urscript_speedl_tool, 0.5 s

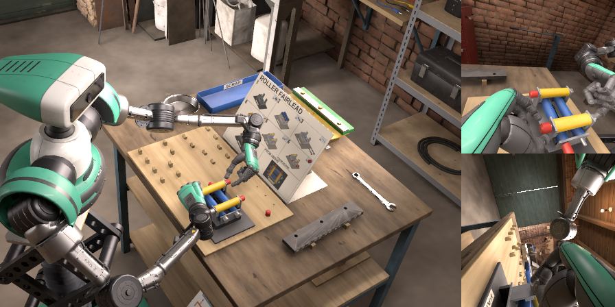R -13 1316 1281, 25 60 76, -69 -44 58, 0, tips 21 44 80, 17 47 124, 6 44 75, -10 40 66, -23 39 59. L 110 1314 1363, -63 65 -41, -55 0 84, 15, tips 15 -26 124, 15 -67 126, 7 -44 67, -10 -42 59, -22 -41 53. Base. Camera 1417, 5 66 75, 100 -8 0

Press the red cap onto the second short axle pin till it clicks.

speedl(in_tool([-0.002, 0.000, 0.001, 0.00, 0.00, 0.00]), a=5) # right
rq_move(254) # right
set_thumb([0.000, 0.000, 0.000]) # right
set_index([0.000, 0.002, -0.001]) # right
set_middle([0.000, 0.000, 0.000]) # right
set_ring([0.000, 0.000, 0.000]) # right
set_little([0.000, 0.000, 0.000]) # right
speedl(in_tool([-0.010, 0.037, -0.002, 0.00, 0.00, 0.00]), a=5) # left
rq_move(216) # left
set_thumb([0.000, 0.000, 0.000]) # left
set_index([0.000, 0.000, 0.000]) # left
set_middle([-0.001, 0.000, 0.010]) # left
set_ring([0.000, 0.001, 0.010]) # left
set_little([0.000, 0.001, 0.005]) # left
set_base([0.000, 0.000, 0.000])
